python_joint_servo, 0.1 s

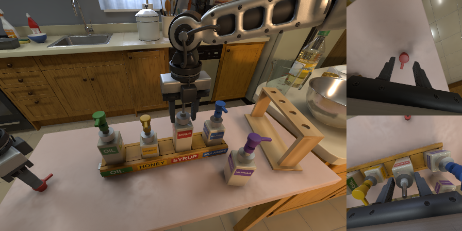R joints 123 30 -116 104 -64 76 66, 418 -108 162, 0 -1 -100, -3 -100 1, 48. L joints 114 68 -125 117 -88 76 6, 379 309 56, 0 0 -100, 64 77 0, 44. Torso joints 401. Base. Camera 123 -18 424, 75 -16 -64, -21 -98 0
right.servo_j([2.141, 0.516, -2.030, 1.812, -1.121, 1.331, 1.151])
right.gripper.move(0.048)
left.servo_j([1.997, 1.195, -2.177, 2.039, -1.528, 1.319, 0.102])
left.gripper.move(0.044)
torso.move(0.401)
base.move(0.000, 0.000, 0.000)

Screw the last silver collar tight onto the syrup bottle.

right.servo_j([2.089, 0.538, -1.961, 1.815, -1.168, 1.375, 0.688])
left.servo_j([1.996, 1.195, -2.177, 2.039, -1.529, 1.318, 0.102])
